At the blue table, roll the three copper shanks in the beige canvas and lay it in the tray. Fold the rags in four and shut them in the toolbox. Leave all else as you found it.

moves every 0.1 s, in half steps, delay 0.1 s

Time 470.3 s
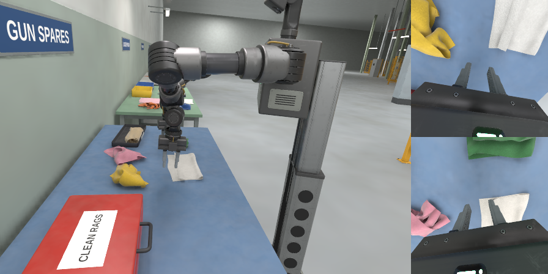C518 R455620581500600500591500541043e495518611 L470612483491600499598509516038e470508438

R508492558500460500500 L517456389497500514500
R508494555500462500500 L516462394496500513500
R508496558500462500500 L513468394496500513497e550490390
R508496558500460500503 L515474392496500513500e565510377
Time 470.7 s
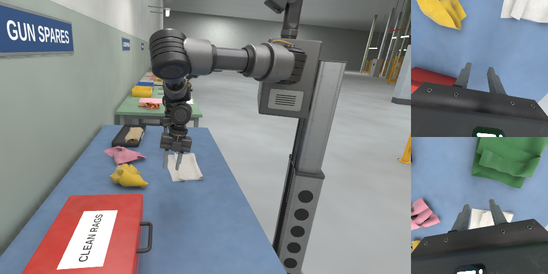C518 R457619592500600500577500564046e497514620 L473605462482598497597519516036e477503416

R510496559500460500500 L515480389497500514500e576516374
R507494556500462500500 L515486389497500514500
R510502556500462500500 L515496389497500514500
R506500558500460500500e519498538 L512494392497500514497
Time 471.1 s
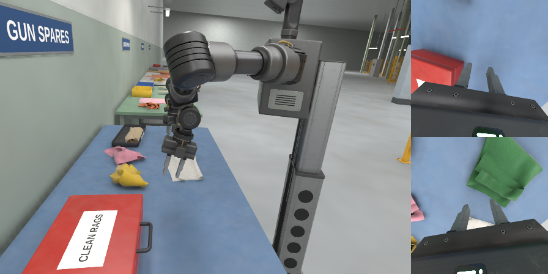C518 R458619603500600500558500582046e500511627 L475602440472596496595528515032e494505392

R508504558500460500500e521508539 L510500391497500514500
R508504558500460500503e525510540 L510500391497500514500
R507502559499462501500 L509498389497500514500
R510508559500462500500 L509500389497500514500
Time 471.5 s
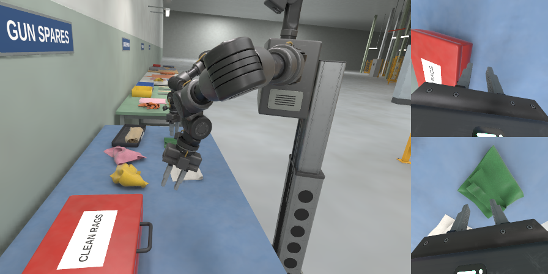C518 R460620614500600500534500594049e504512634 L477602419464593494592537515032e519508373

R508508558500460500500e522510532 L507498388496500516500
R507508556500460500500e525514532 L505498391496500516497
R508512558500462500500 L505500391497500514500
R507512556499462501500 L502500394497502514500
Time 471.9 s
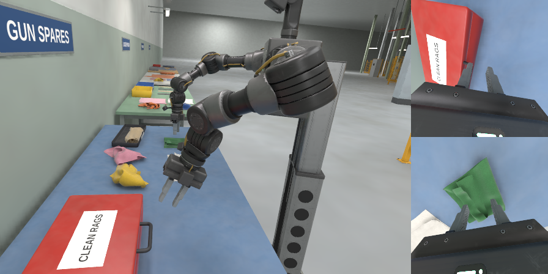C518 R461621624500600500511500599049e508514640 L478602400456590493588544514029e547509365

R507510545500470500500e517506519 L502500411497502511500
R505506532501478501500e513514518 L503498436499500510500
R502504516500488500500e506512508 L499498469
hold
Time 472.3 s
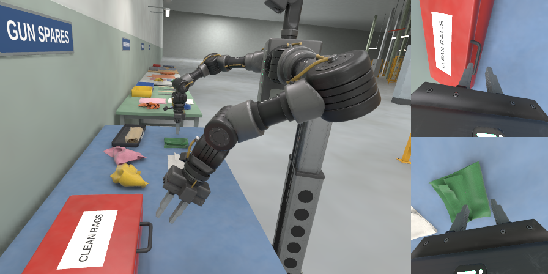C518 R462623631500600500494500600049e510516643 L479602386450586492585550514029e560510363

R499500501 L497500500
hold
hold
L500502500
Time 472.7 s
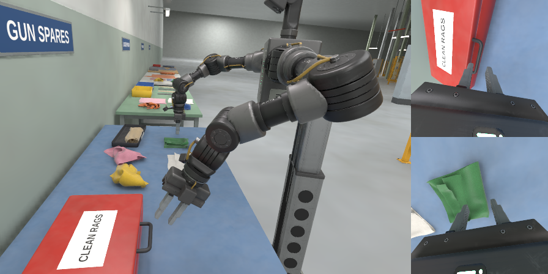C518 R462623631500600499494501600049e510516643 L478602386450586492585550514029e560510363

L497504500
L493508499
L493510499
L494512497
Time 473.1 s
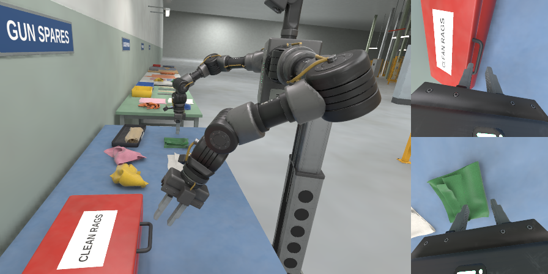C518 R462623631500600499494501600049e510516643 L477604386450586492585550514029e558510363

L494510497
L494510497
L494510497
L493510499
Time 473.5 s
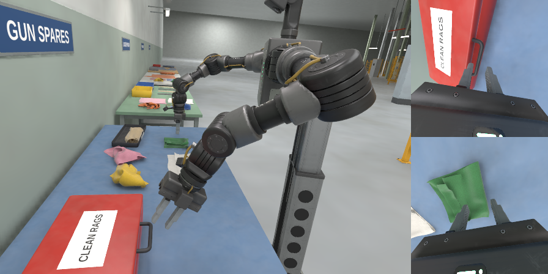C518 R462623631500600499494501600049e510516643 L476606385450586492585550514029e556510363

L493510499
L493510499
L493510496e479494502
L494510497499498499500
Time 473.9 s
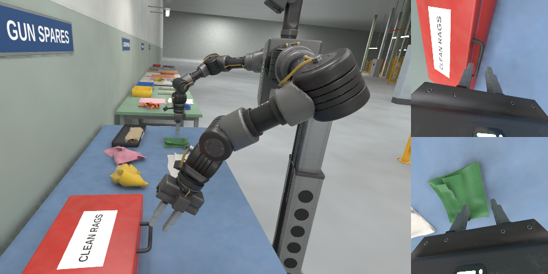C518 R462623631500600499494501600049e510516643 L475608385450586492585550514029e553509364

L493510499
L492508500
L493510499
L496510499
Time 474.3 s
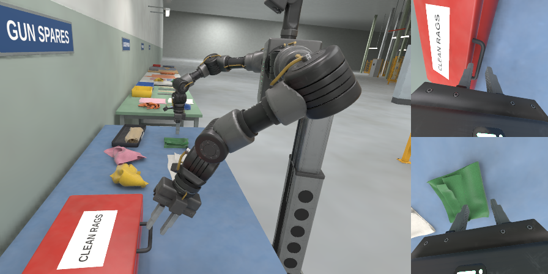C518 R462623631500600499494501600049e510516643 L473610385451587491586550514029e549509364

L494510497
L494510497
L493512499
L494512500
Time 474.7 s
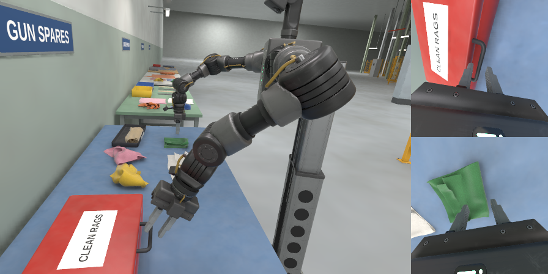C518 R462623631500600499494501600049e510516643 L472612384451587491586550514029e547509365

L494510500
L494510500
L493510499
L493510499
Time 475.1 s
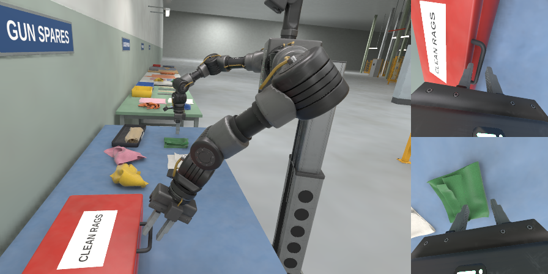C518 R462623631500600499494501600049e510516643 L471614384451587491586550514029e544510365

L496510499
L496512499
L496512499
L494508500
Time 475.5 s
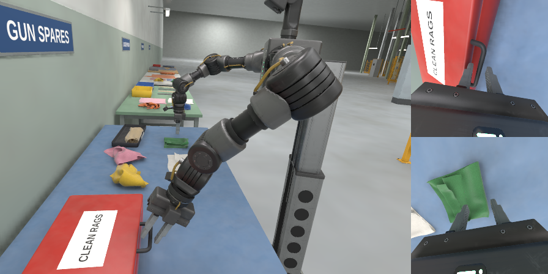C518 R462623631500600499494501600049e510516643 L470616384451587491586550514029e541510366

L497504500
hold
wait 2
L500500500500500500486
hold
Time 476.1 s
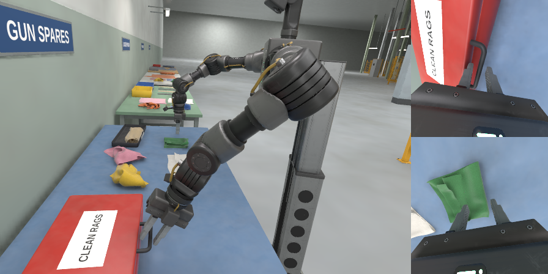C518 R462623631500600499494501600049e510516643 L469617384451587491586550514029e541511366

hold
hold
hold
hold
L500498500500500500486
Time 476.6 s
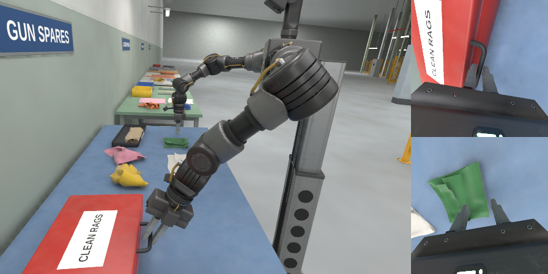C518 R462623631500600499494501600049e510516643 L469617384451587491586550514015e541511366

hold
hold
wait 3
L501496501
L501490501500502503500
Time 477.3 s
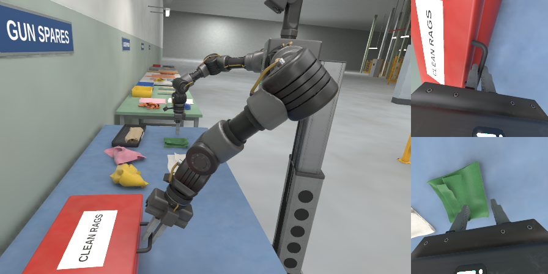C518 R462623631500600499494501600049e510516643 L469617384451587491585550515010e541511366

L501482501
L500476500499502504500
L500474500499502504500
L500476500499502504500
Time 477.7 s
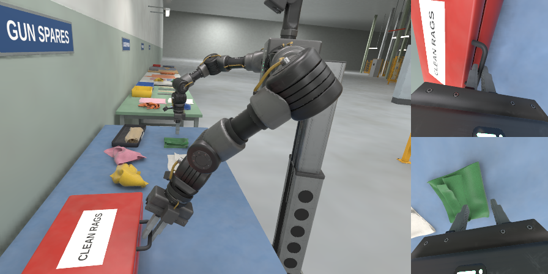C518 R462623631500600499494501600049e510516643 L469613384449586491584552515010e544510365

L500476500499502504500
L499476501500502506500
L497474500500502506500
L497474500499502504500
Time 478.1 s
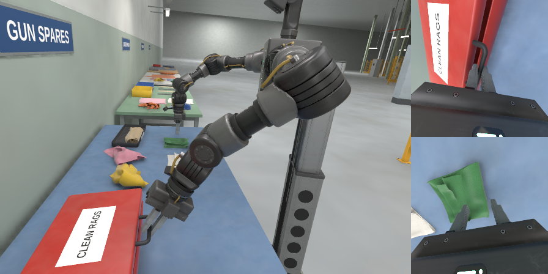C518 R462623631500600499494501600049e510516643 L468609384447584491583554515010e547509364

L497474500499500504500
L497476500499500504500
L497480500499502504500
L497484500499502504500
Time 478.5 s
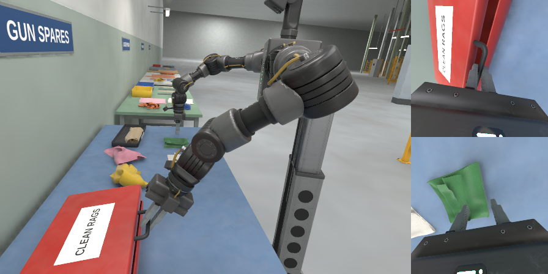C518 R462623631500600499494501600049e510516643 L467605384445583491582555514010e549508364

hold
L500494500
hold
hold
hold
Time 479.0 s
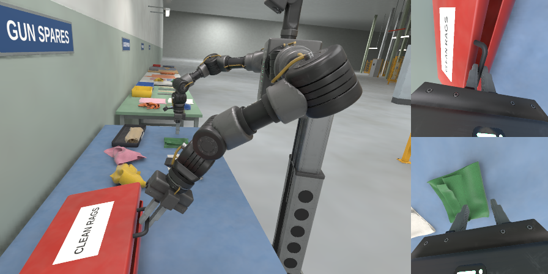C518 R462623631500600499494501600049e510516643 L467604384444582491581557514010e550508364

L497482500499500504500
L490466499499500507500
L483446498499500510500
L476434496497502511500
L469428495497502514500
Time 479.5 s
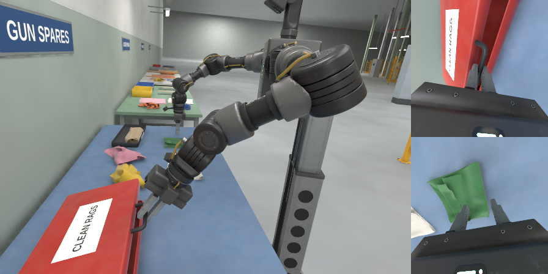C518 R462623631500600499494501600049e510516643 L465597383441580490579560514010e554507364

L464428494496500516500
L459432494496500516500
L455434493496500516500
L452438493497502514500
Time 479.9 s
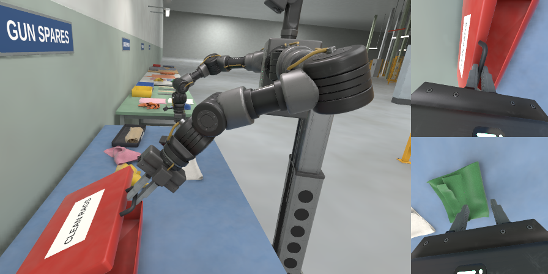C518 R462623631500600499494501600049e510516643 L458584382434574488573567513010e556507363

L447440491497500514500
L445444491497500514500
L440444490497500514500
L440450490497500514500
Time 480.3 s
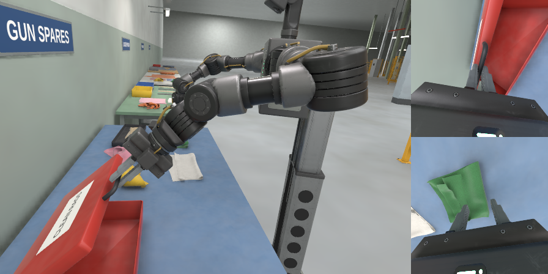C518 R462623631500600499494501600049e510516643 L446571380427567488566574511010e553506364

L440454490497500514500
L449464493499500513500
L462476494499500510500
L480486498
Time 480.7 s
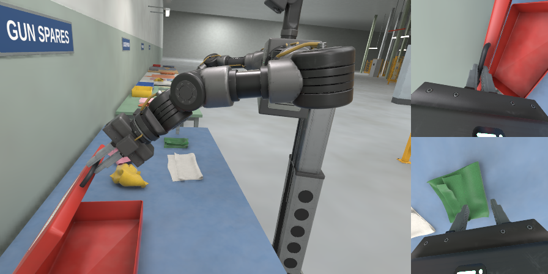C518 R462623631500600499494501600049e510516643 L436564378422561487560579510010e548506364

hold
hold
hold
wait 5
L489490500499500504500
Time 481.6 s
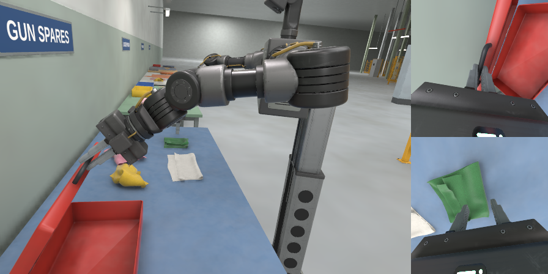C518 R462623631500600499494501600049e510516643 L435563378421560487560580510010e547506364

L474484498499498507500
L456478494499498510500
L446476493500498511500
L438476490499500513500
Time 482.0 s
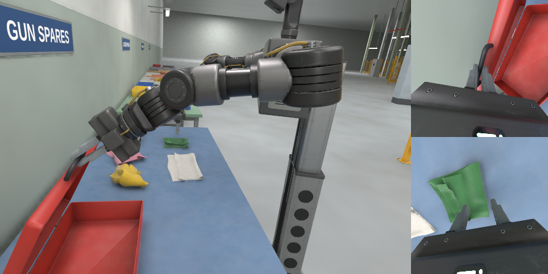C518 R462623631500600499494501600049e510516643 L427559377418556486555583509010e543506365

L435480490499500513500
L435484490499498513500
L435488490499498513500
L435490490499498513500
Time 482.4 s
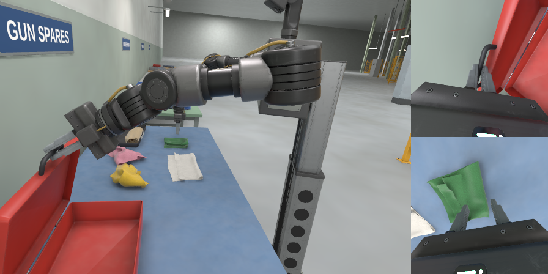C518 R462623631500600499494501600049e510516643 L414556375414549485548587508010e534507367

L436494489499498513500
L447496491499498510500
L463498495500500508500
L482498499
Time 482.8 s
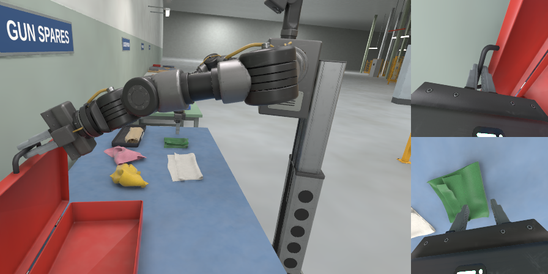C518 R462623631500600499494501600049e510516643 L405556373411544485543590507010e526508370

L494498500
hold
hold
hold
L494498500501498501500
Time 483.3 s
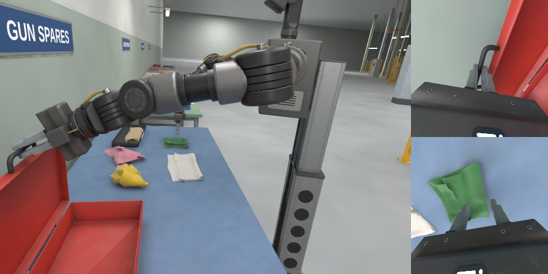C518 R462623631500600499494501600049e510516643 L404556373411543485542590507010e526508371

L490498499500498503500
L487500499
L487500499
L487500499502498504500e487498505
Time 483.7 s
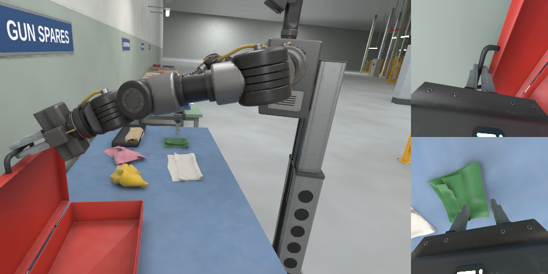C518 R462623631500600499494501600049e510516643 L402556373411542485542591507010e524509371

L489500497e487494505
L489500497e489498506
L489500497501498501500
L487500499
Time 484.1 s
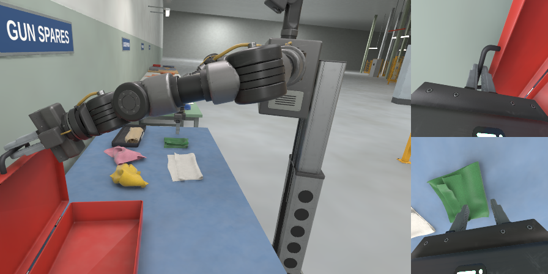C518 R462623631500600499494501600049e510516643 L400556372410541485541591507010e522508372

L489500497502498504500
L489500497
L489502497502498504500
L487502499
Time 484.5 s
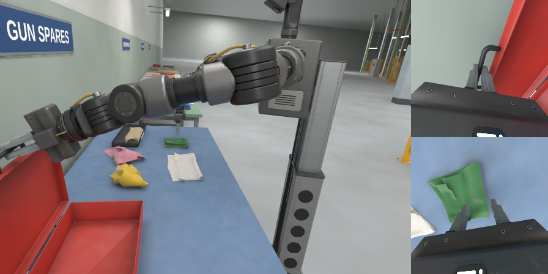C518 R462623631500600499494501600049e510516643 L397556372409539484539592506010e520509373

L487502499502498504500
L487502499
L489502497
L489502497501498501500
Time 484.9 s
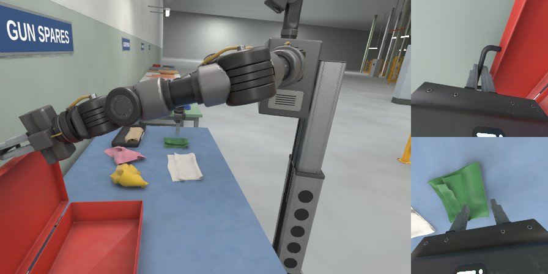C518 R462623631500600499494501600049e510516643 L394557371409538484538592506010e517510375

L489502497502498504500
L489502497
L489502497
L489502497501498501500
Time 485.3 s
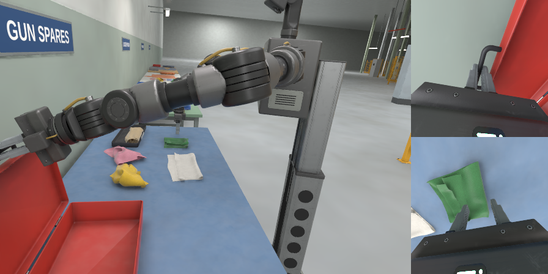C518 R462623631500600499494501600049e510516643 L392557371408537484536593506010e515510376

L489502497502498504500
L487502499
L487502499502498504500
L489502497
